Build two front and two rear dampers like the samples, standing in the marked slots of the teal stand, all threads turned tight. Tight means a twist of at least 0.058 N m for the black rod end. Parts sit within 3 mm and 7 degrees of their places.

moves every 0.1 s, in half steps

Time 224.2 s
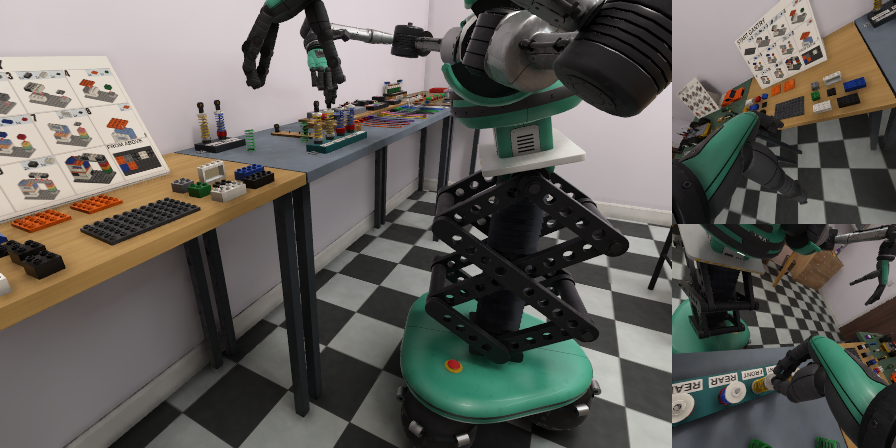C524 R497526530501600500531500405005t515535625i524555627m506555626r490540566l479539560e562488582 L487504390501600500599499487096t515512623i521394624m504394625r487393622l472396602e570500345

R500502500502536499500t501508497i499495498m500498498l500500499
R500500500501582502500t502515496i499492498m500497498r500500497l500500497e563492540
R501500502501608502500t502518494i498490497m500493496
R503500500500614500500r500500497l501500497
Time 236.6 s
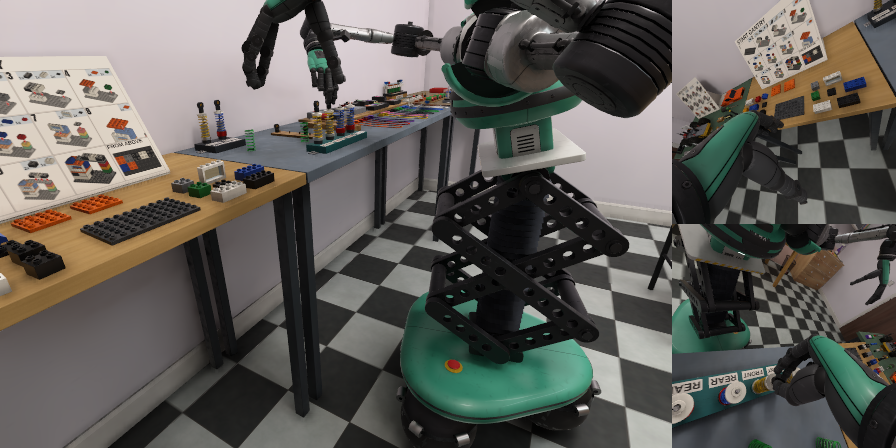C524 R497526530501600500531500405007t515534624i524556626m506557625r490540566l479539559e562487582 L487504390501600500599499487096t515512623i521394624m504394625r487393622l472396602e570500345

Rt500502500i500498499m500495500
Rt500499500m500495500
Rt500507498i499495498m500498498
R500500500500506500500t501513496i499492498m500497497r500500497l501501498
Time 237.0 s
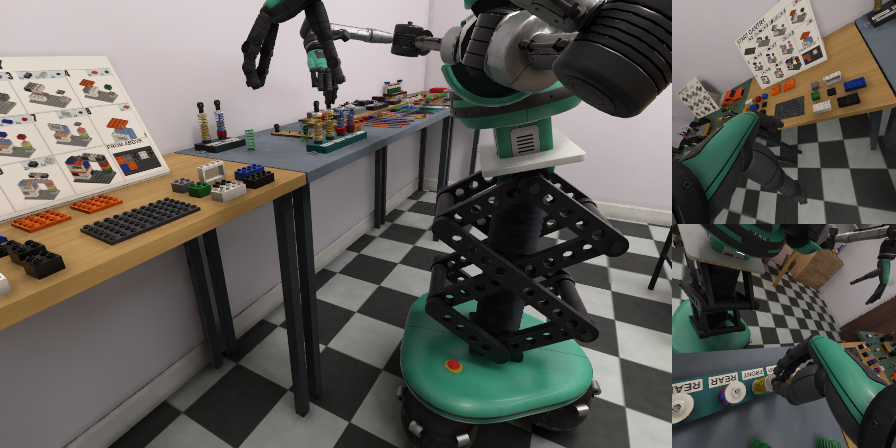C524 R497526530501600500531500405005t515533625i524554625m506553626r490540566l479539559e562487582 L487504390501600500599499487096t515512623i521394624m504394625r487393622l472396602e570500345

R500502500500542500500t502518494i498491497m500495496
R500502500501584502500r500500497l501500497e567496542
R501500502501608502500m499493497r500500497l500500498
R503500500500614500500l500500498e583480537
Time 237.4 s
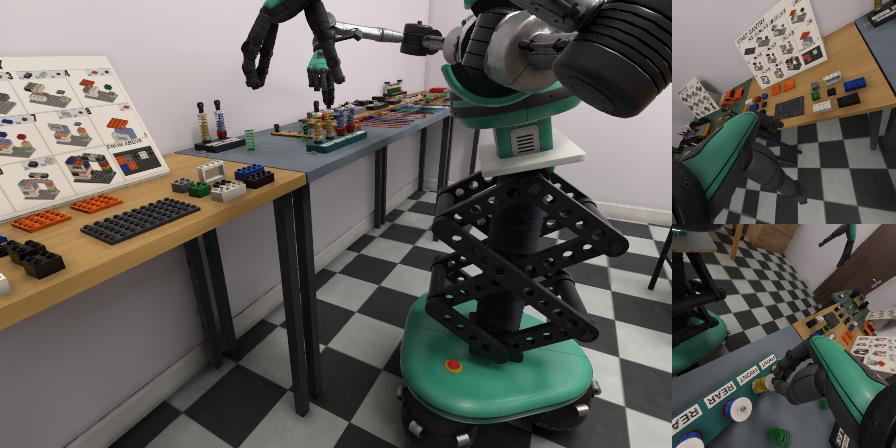C524 R497527530501600501482502402003t515535624i524552625m507555625r490540562l479539556e573486588 L487504390501600500599499487096t515512623i521394624m504394625r487393622l472396602e570500345

R502500499498612501500r500500497l500500498
R499500498500606503500
R499500498501602502500r500501497l501501498
R499500498501600502500
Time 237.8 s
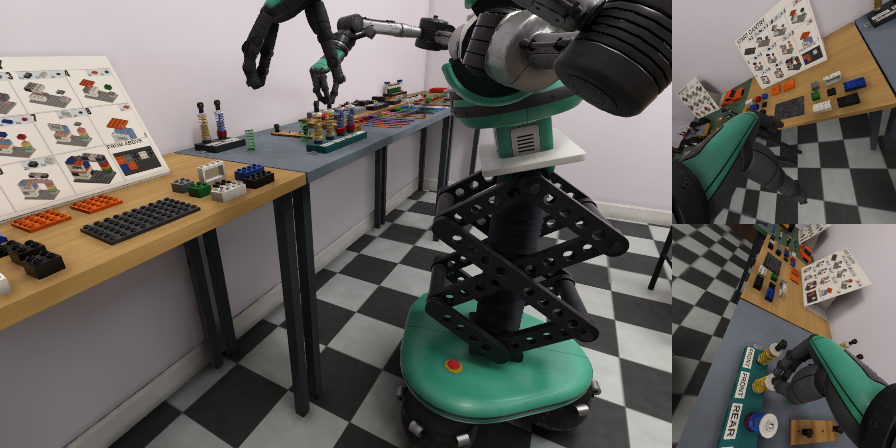C524 R497527530502600501418502442003t514535624i524552625m506555625r490540559l479540554e584482592 L487504390501600500599499487096t515512623i521394624m504394625r487393622l472396602e570500345

R499500498501602502500r500501498l500501498e498462491
R499500498500606500500
R500500500500610500500r499501498l500501498
R498500501501612502500e435454457
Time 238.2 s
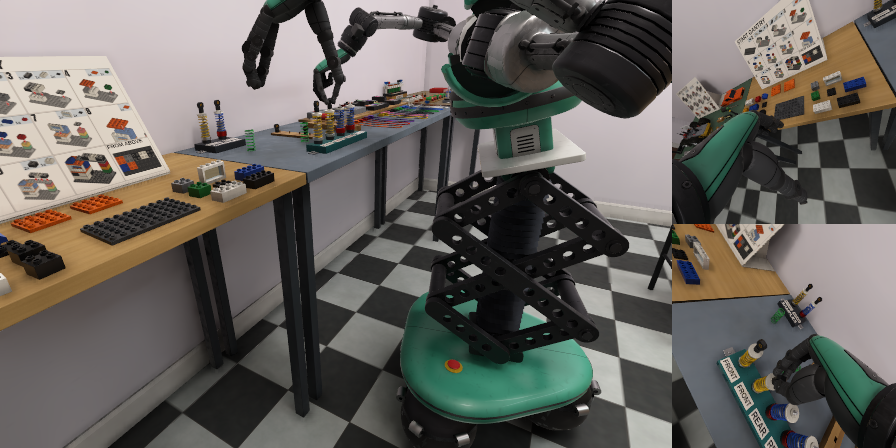C524 R497527529502600500401502514003t514535624i524552625m506555625r490541557l479541552e580474589 L487504390501600500599499487096t515512623i521394624m504394625r487393622l472396602e570500345

R498500501503614500500
R498500501502616499500t503516495r500502499l500500499e412460431
R499500498502616499500t502509497i499496499m500496498r500501500
R500500500502614499500t500501500i500499500m500499500r500499500l500500501e424464417
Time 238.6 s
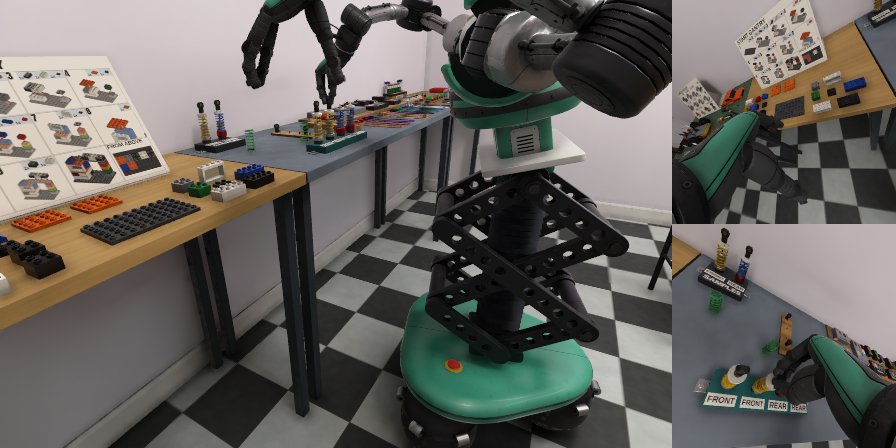C524 R496527530500600499443501582003t515535624i524552626m506555625r490543556l478541551e564467576 L487504390500600500599500487096t515512623i521394624m504394625r487393622l472396602e570500345

R502500499503596498500t500499500i500501500m500501500l500500501e448452419
R502500499503556498500t500498500i500501500m500502500r500499500e475460444
R502500499502514499500t500498500i500502500m500502500
R501500502499484498500t500498500i500503500m500502500
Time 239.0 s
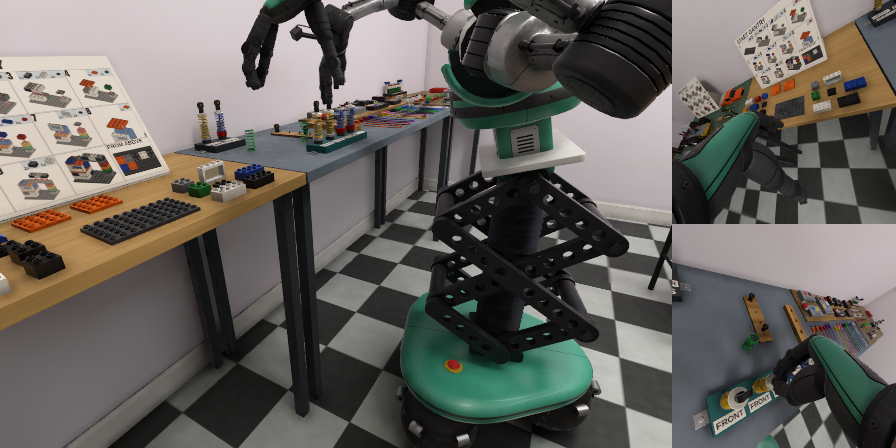C524 R496527530501600501483499599008t514533624i524554626m506557625r490541556l478541551e557460565 L487504390501600500599499487096t515512623i521394624m504394625r487393622l472396602e570500345

R501500502499468498500t500494500i500510500m500508500r500499502l501499502e519496518
R502498499500462500500t501493500i500512500m500509500r500499506l501499504
R500498497500460500500t501496500
R502500499500462500500
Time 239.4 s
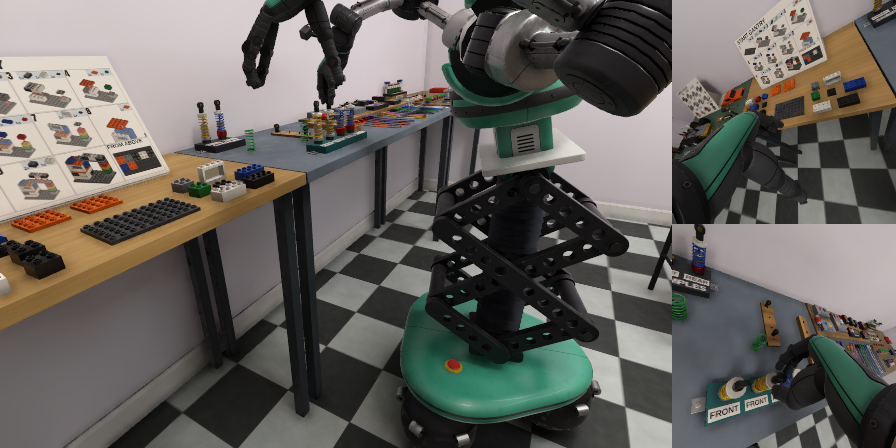C524 R497527530501600501459500591024t515526624i524565626m506566625r490540561l478540555e561460569 L487504390501600500599499487096t515512623i521394624m504394625r487393622l472396602e570500345

R500500500500450500500r500500502l500500502
R500500500499422498500r500500502
R503500500497398500500r500500502l500500502
R503498500498388501500r500500502l500500502
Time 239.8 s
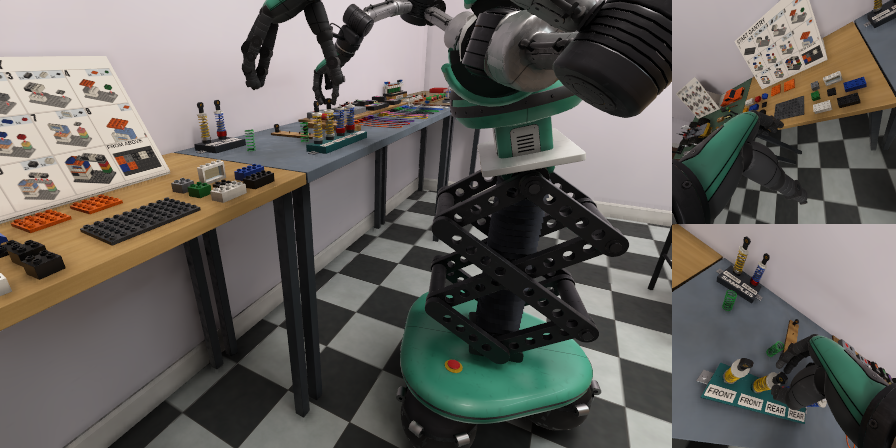C524 R496527529502600501425501566025t515527624i524567626m506566626r490540563l478540557e571464580 L487504390501600500599499487096t515512623i521394624m504394625r487393622l472396602e570500345

R503498500498388501500r500500502e579548561
R503500500498390501500r500500502
R503500500498394501500l501499501
R501500502497400500500
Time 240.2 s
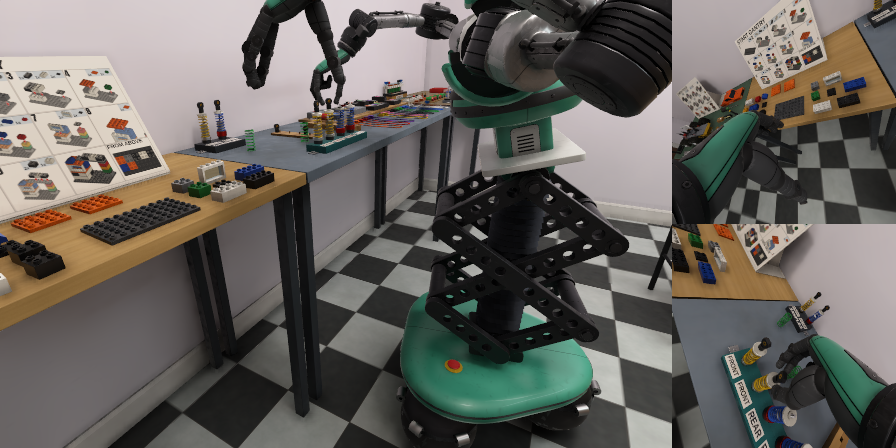C524 R497527529501600501400502492025t515527624i524567626m506567626r490540566l478540559e585474590 L487504390501600500599499487096t515512623i521394624m504394625r487393622l472396602e570500345

R500498503497404500500
R498498501497402500500
R498500501497398500500e463546498
R500500500499394498500
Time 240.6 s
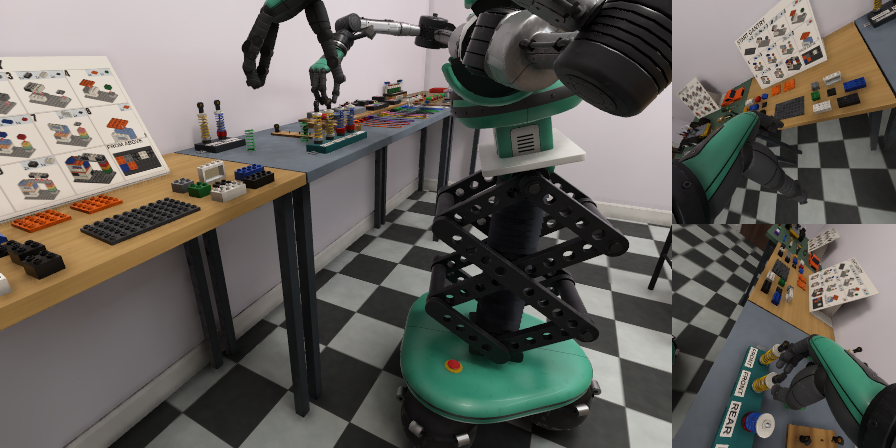C524 R497527530501600501430501429025t515527624i524567626m506567626r490540566l479539559e582483592 L487504390500600500599500487096t515512623i521394624m504394625r487393622l472396602e570500345

R501500502499388498500
R500498500498384501500t500506500i499493500m500494500e419512463
R500500500497384500500
R500500500499410498500i500493500m500494500
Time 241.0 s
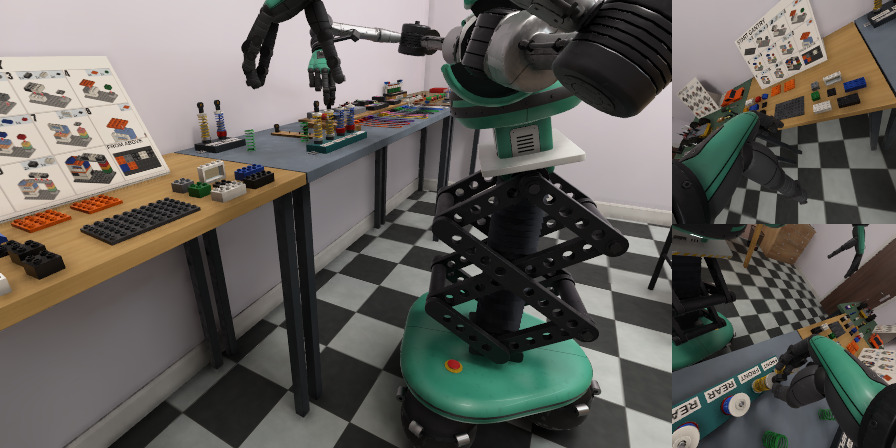C524 R497527530501600500503500400019t515529625i524563626m506564626r490540566l479539559e566487585 L487504390500600500599500487096t515512623i521394624m504394625r487393622l472396602e570500345

R500500500500454500500t500505500i500493500m500494500
Rt500505500i500493500m500494500
R501498502502498499500t500505500i500492500m500494500
Ri500495499m500494499
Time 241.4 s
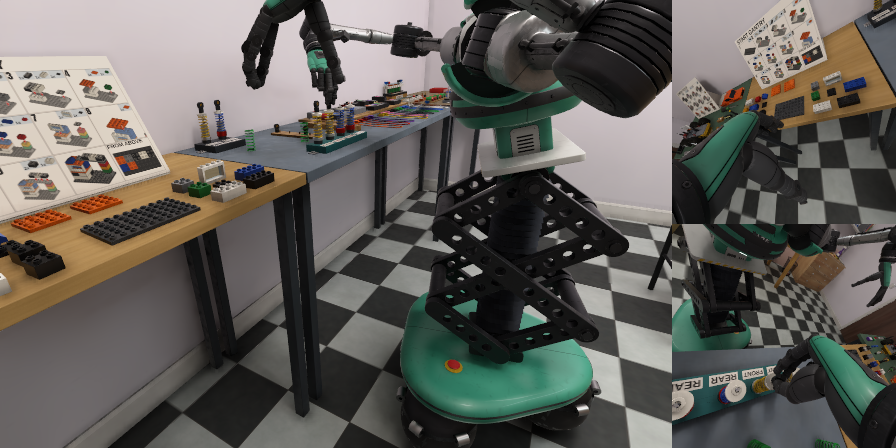C524 R497527530501600500533499406006t515535625i524555627m506556626r490540566l479539559e561488582 L487504390501600500599499487096t515512623i521394624m504394625r487393622l472396602e570500345

Rt500504499m500498499
Rt501511496i498495497m500497497r500500498l500500499
Rt502517494i498492497m500495497r500500497l500500497
Rt502517494i498491497m500493497
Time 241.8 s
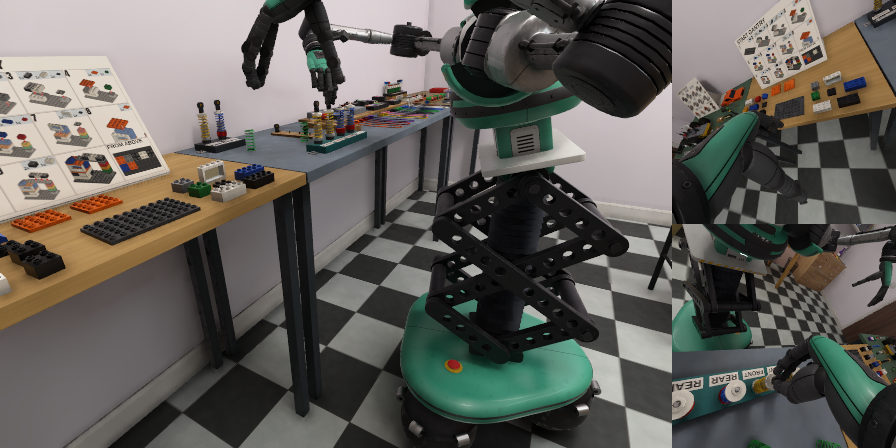C524 R497527530502600500533500406004t515536624i524554626m506555625r490540565l479539558e561488581 L487504390501600500599499487096t515512623i521394624m504394625r487393622l472396602e570500345

R502500499500506500500m499493497r500500497l501500497
R502500499501542502500r500500497e535492523
R500500500501584502500l501501498
R501500502501610502500r500500497l500500498
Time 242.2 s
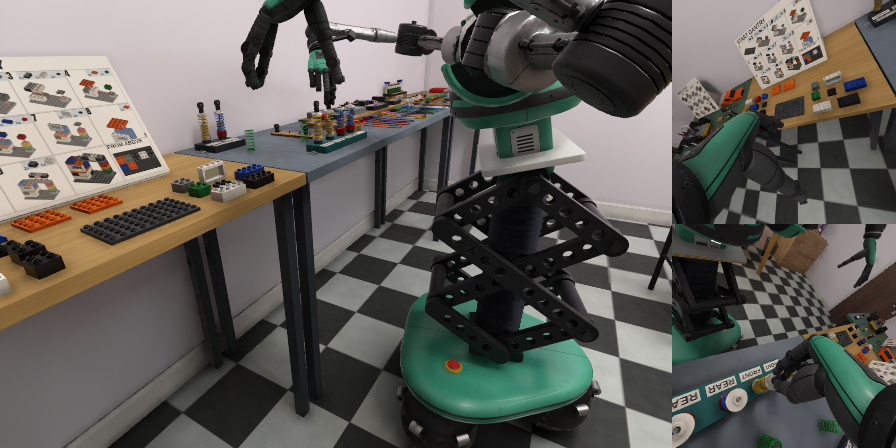C524 R497527530501600501504501400003t515536624i525553626m506555626r490540561l479540555e568487586 L487504390501600500599499487096t515512623i521394624m504394625r487393622l472396602e570500345

R503500500500616500500e586486540
R502500499498612501500r500501497l500500498
R500500497500608503500
R500500497501604502500e539474508
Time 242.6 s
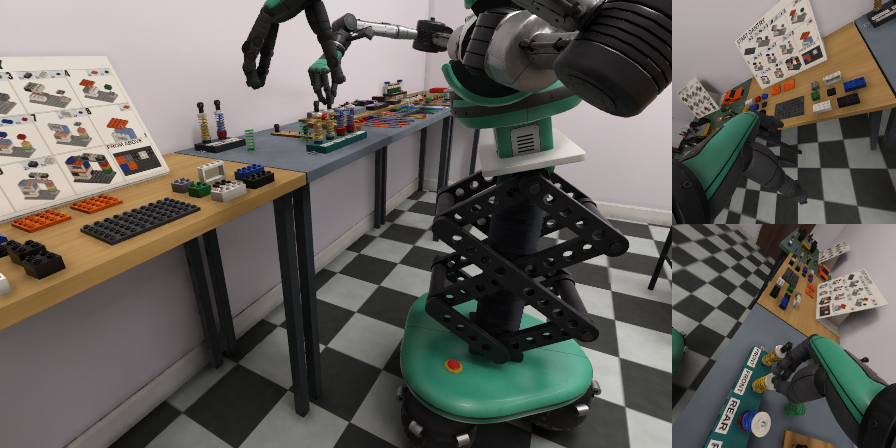C524 R497527530501600501431502428003t515536624i525553626m506555626r490541558l479540553e583483592 L487504390501600500599499487096t515512623i521394624m504394625r487393622l472396602e570500345

R500500497500602500500r500501498l500501499
R499500498500600500500e497462490
R499500498501602502500
R497500500501606502500t503516494r499501499l500501499
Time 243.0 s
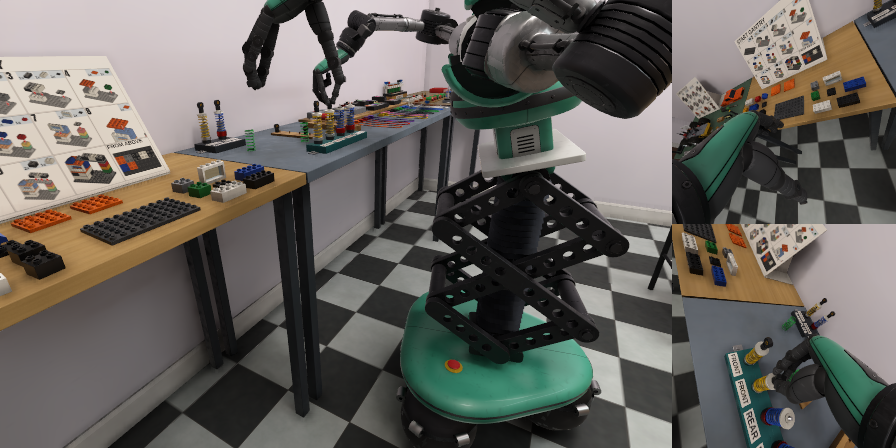C524 R497527529502600500400502492003t515536624i525553626m506555625r490541557l478541552e583476590 L487504390501600500599499487096t515512623i521394624m504394625r487393622l472396602e570500345

R497500500501610502500
R500500500503614500500e419452443
R500500500502616499500
R500500500502616499500t502510497i498494498m500495498r500501500e414464422
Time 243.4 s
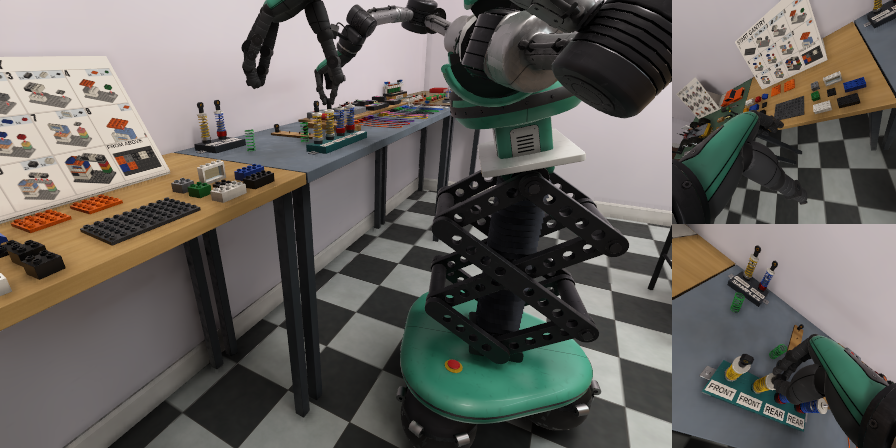C524 R497527530500600499425501567003t515536624i525553626m506555625r490542556l478542551e568468580 L487504390500600500599500487096t515512623i521394624m504394625r487393622l472396602e570500345

R500500500502616499500t500502499i500499499m500499499r500501500e421470419
R500500500503602498500t500499500i500501500m500501500r500499500e437476427
R500500500503560498500t500499500i500502500m500502500r500499500
R502500499500510497500t500499500i500502500m500502500
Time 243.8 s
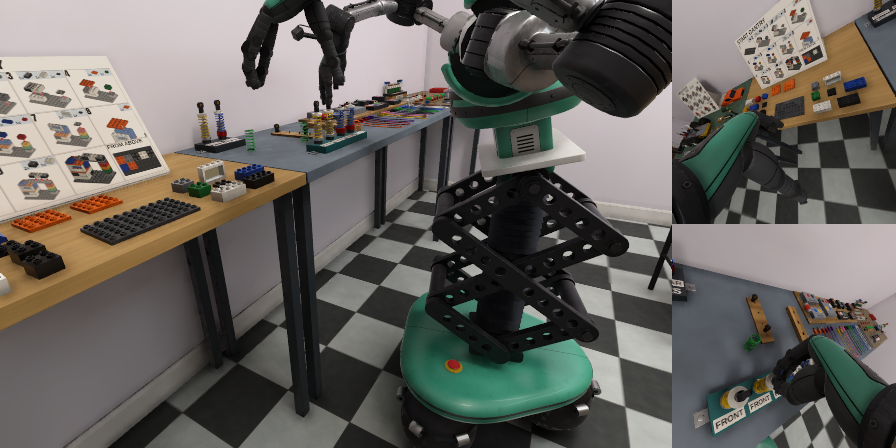C524 R496527530500600500481500598006t514534624i525554626m506556626r490542556l478542551e556464567 L487504390501600500599499487096t515512623i521394624m504394625r487393622l472396602e570500345

R503500500499454498500t500498500i500503500m500502500
R503498500499416498500t501494500i500509500m500506500r500499502l500499501e551502551
R503498500500400500500t501492500i499513500m500509500r500499504l501497503
R502498499500398500500t501495500i499509500l501498505
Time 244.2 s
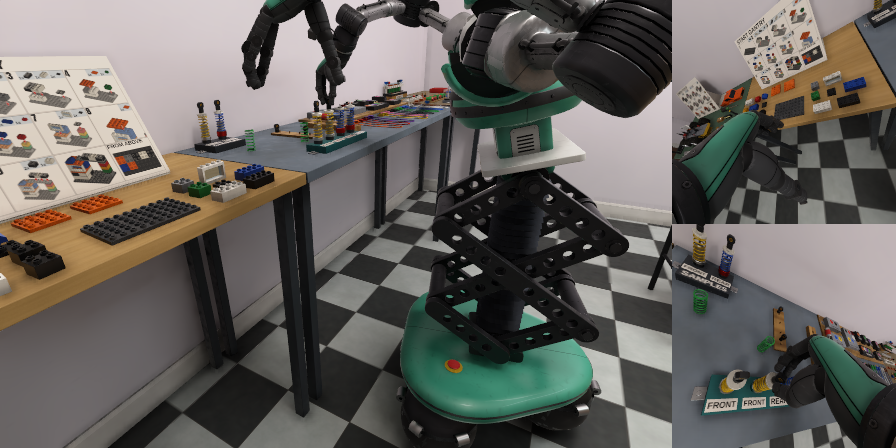C524 R497527530501600500439501579019t515529625i524563626m506563626r490541558l478540552e565465576 L487504390501600500599499487096t515512623i521394624m504394625r487393622l472396602e570500345

R502500499500396500500t500498500r500500506e577530565
R502500499498396501500r500500505l500500502
R503498500497396500500r500500504l500500502
R503500500497398500500
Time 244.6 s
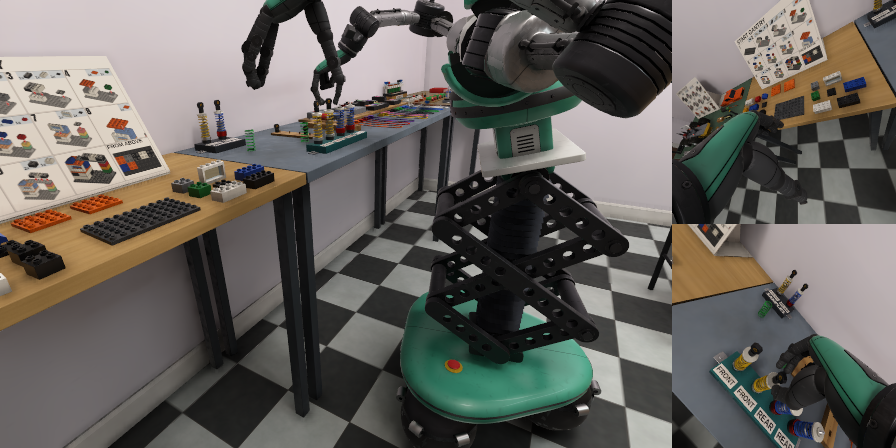C524 R497527529502600501401502516025t515527625i524567626m506567626r490540564l478539556e579473588 L487504390501600500599499487096t515512623i521394624m504394625r487393622l472396602e570500345

R501500502498400501500r500500502l500500502e542540526
R501500502498402501500
R500500503497402500500l501500502
R500498503497402500500
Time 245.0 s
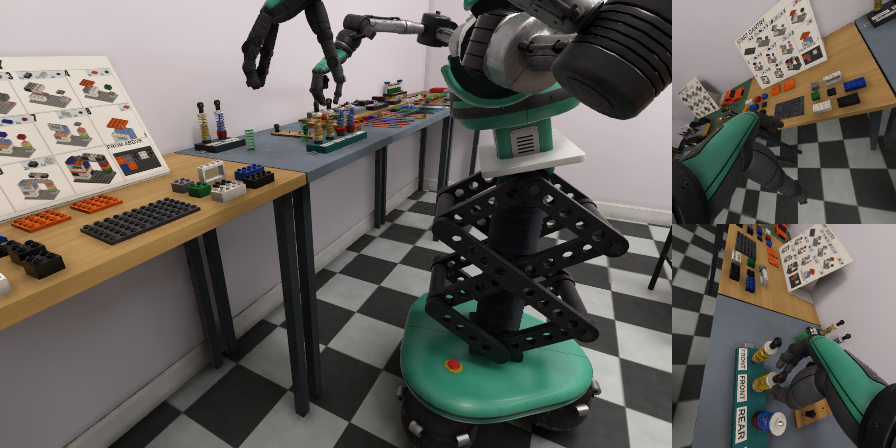C524 R497527529501600501415502447025t515527625i524567626m506567626r490540566l478539558e585480592 L487504390501600500599499487096t515512623i521394624m504394625r487393622l472396602e570500345

R500500500499400498500e465522494
R500500500499398498500
R500498500497396500500
R500500500497396500500t500503500i500495500m500497500e425512467
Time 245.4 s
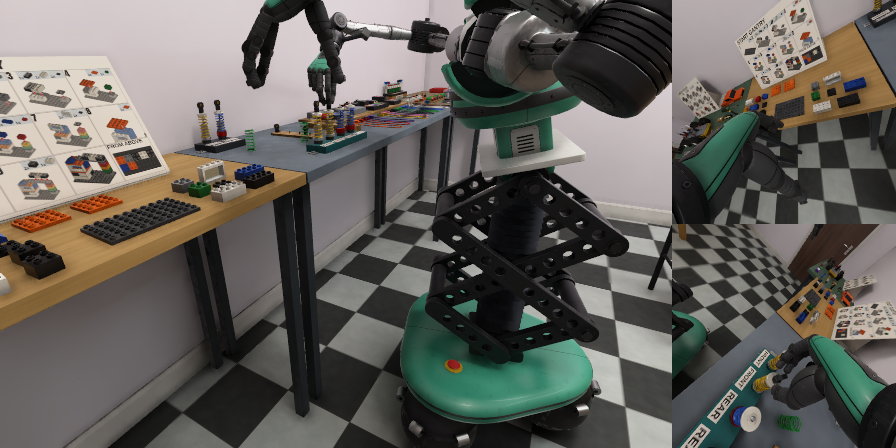C524 R497527530501600501472501404025t515527625i524567626m506567626r490540566l479539559e575485589 L487504390501600500599500487096t515512623i521394624m504394625r487393622l472396602e570500345

R498500501499396498500t500506500i500493500m500494500
R498500501500404500500i500492499
R500500500500438500500t500505500i500492499m500494500
Rt500505500i500493500m500494500
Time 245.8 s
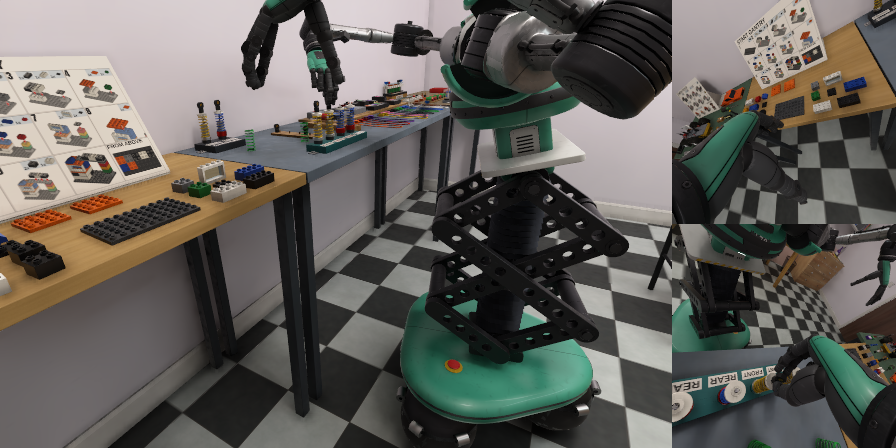C524 R497527530501600500534499406012t515532625i524558625m506561626r490540566l479539559e561487582 L487504390501600500599499487096t515512623i521394624m504394625r487393622l472396602e570500345

Rt500505500i500495500m500494500
Rt500505500i500494500m500494500
Rt500500499i500499499m500494499
Rt500506498i499496498m500498498
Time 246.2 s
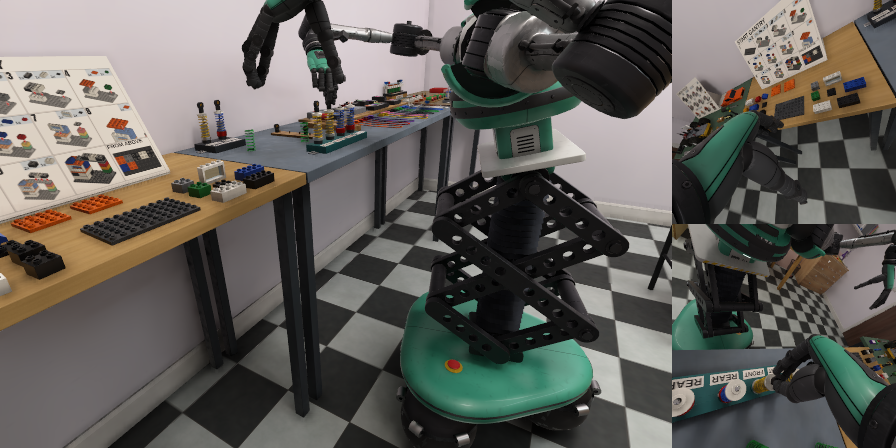C524 R497527530501600500535500406005t515535625i524554627m506555626r490540566l479539559e561487581 L487504390500600500599500487096t515512623i521394624m504394625r487393622l472396602e570500345

Rt501513496i498495497m500497497r500500498l500500498
Rt502519494i498493497m500495497r500500497
R500498500500506500500t502517494i498492497l501500497e507492502
R500500500500546500500m499493497r500500497e535490523
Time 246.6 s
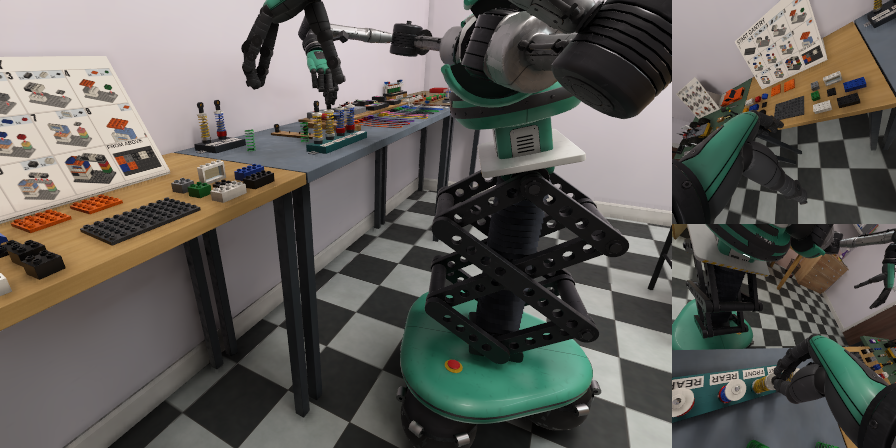C524 R497527530501600500534500406003t515537624i524554625m507555625r490540564l479539557e561486581 L487504390501600500599499487096t515512623i521394624m504394625r487393622l472396602e570500345

R500500500501590502500t502515495r500500497l501501498
R503500500501612502500m499492496l500500498
R503498500500614500500r500500497l500500498e589484541
R502500499498610501500
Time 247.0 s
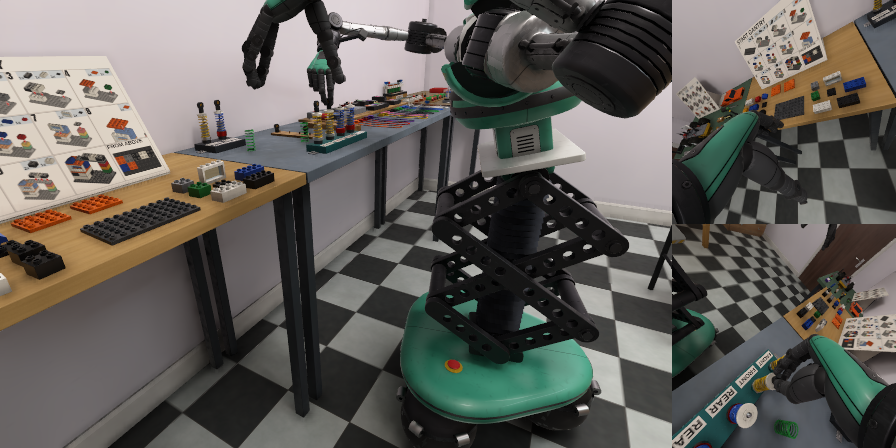C524 R497527530501600501474502403003t515536624i524554625m506555625r490540561l479540555e577484590 L487504390501600500599499487096t515512623i521394624m504394625r487393622l472396602e570500345

R500500497500606503500r500501497l500501498
R500500497501602502500e539470505
R499500498500598500500
R499500498500598500500r500501498l500501499
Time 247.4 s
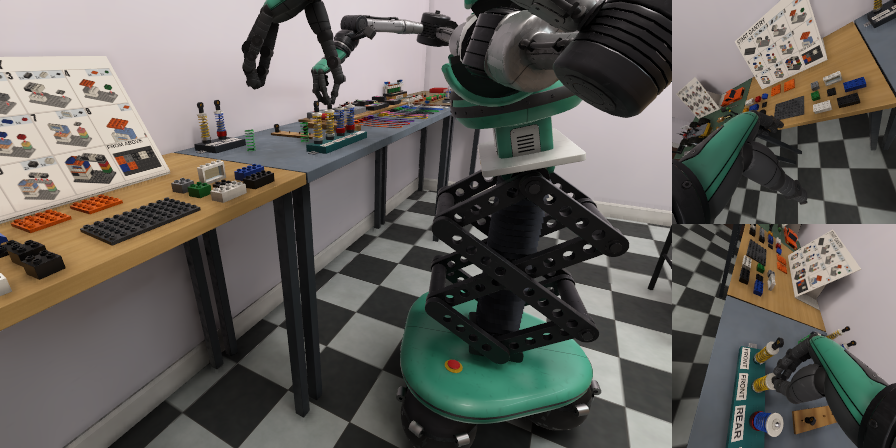C524 R497527530502600501411502455003t515536624i524554625m506555625r490541558l479540552e585478592 L487504390501600500599499487096t515512623i521394624m504394625r487393622l472396602e570500345

R499500498501602502500
R499500498501606502500e460452470
R499500498501610502500m499493497r499501499l500501499
R497500500503614500500
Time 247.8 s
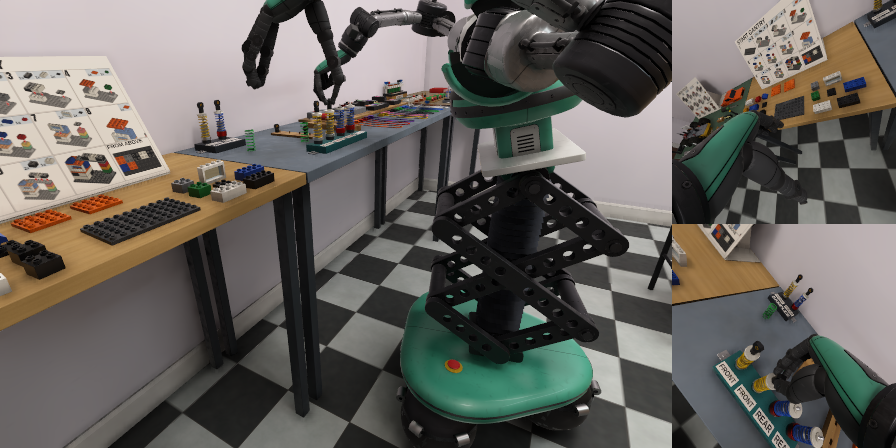C524 R497527529501600499404502528003t515536624i524554625m506555625r490542556l478542551e578470586 L487504390501600500599500487096t515512623i521394624m504394625r487393622l472396602e570500345

R498500501503616500500e414456430
R498500501502618499500t502511497i499494498m500495498
R500500500502618499500t501503499i500498499m500499499e420474420
R500500497502606499500t500499500i500501500m500501500e434476422
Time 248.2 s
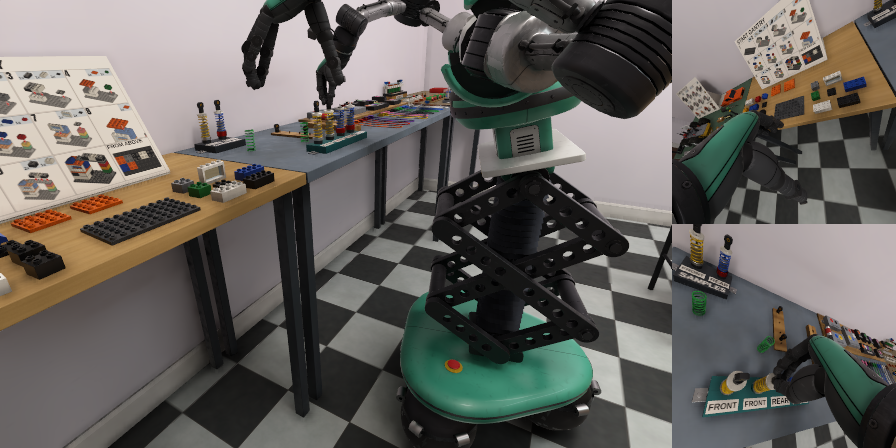C524 R496527530500600499447501585004t514536625i524554626m506555625r490542556l478542551e561463572 L487504390501600500599499487096t515512623i521394624m504394625r487393622l472396602e570500345

R499500498503564498500t500499500i500502500m500501500e462480446
R497498500502514499500t500499500i500502500m500502500e491486479
R500498500499454498500t500498500i500503500m500502500
R502500499499410498500t501494500i500508500m500506500r500500502l500499501
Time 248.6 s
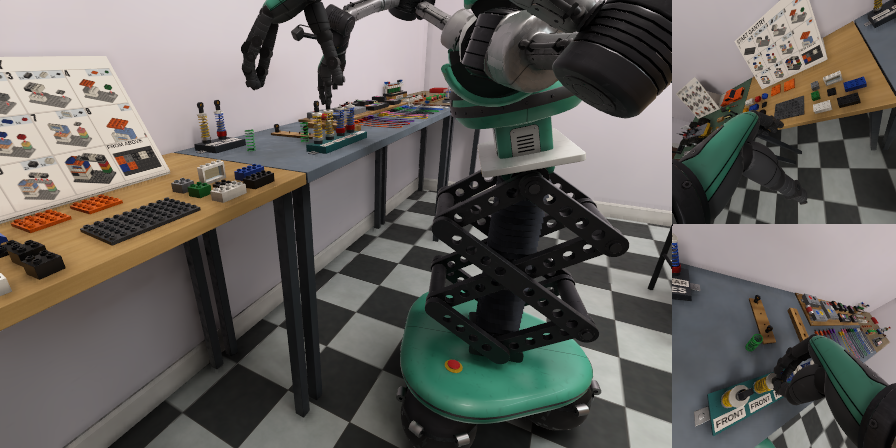C524 R496527530501600500470500595008t514534625i524556625m506558626r490542556l478542551e559460567 L487504390501600500599499487096t515512623i521394624m504394625r487393622l472396602e570500345

R503500498500388500500t501492500i500511500m500509500r500499504l501498505
R505498496500384500500t501494500l500499503
R505498496500384500500r500498506l501498505e584540574
R504500499498386501500l501499504
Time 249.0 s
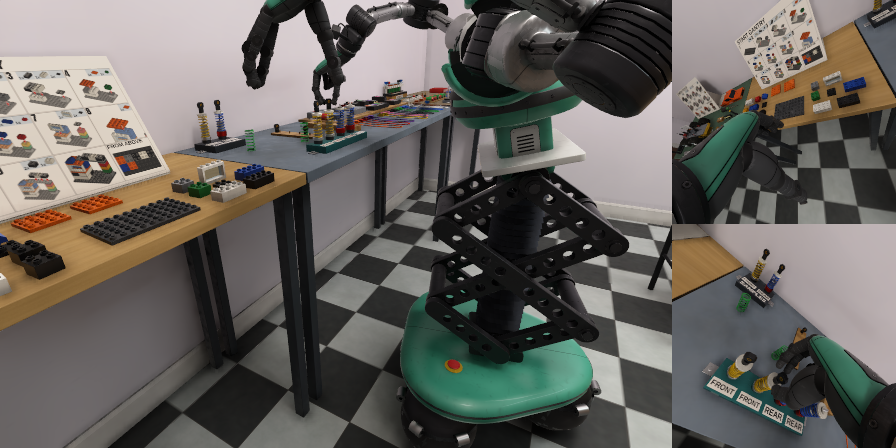C524 R497527529502600501410501544025t515527625i524567625m506567626r490541561l478540555e574466582 L487504390501600500599499487096t515512623i521394624m504394625r487393622l472396602e570500345

R504500499498388501500r500499505
R504498502497392500500r500500502e557546539
R502498503497398500500t500501500r500500502l500500502
R501498502498402501500
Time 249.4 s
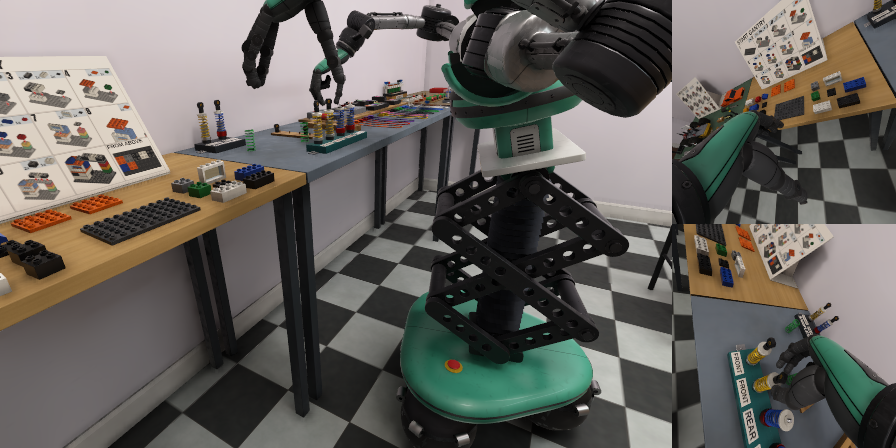C524 R497527529502600501405502468026t515526625i524567625m506567626r490540565l479539559e585476591 L487504390500600500599500487096t515512623i521394624m504394625r487393622l472396602e570500345

R501500502498402501500
R500500503497400500500e471552502
R502500503499394498500
R502502503499388498500
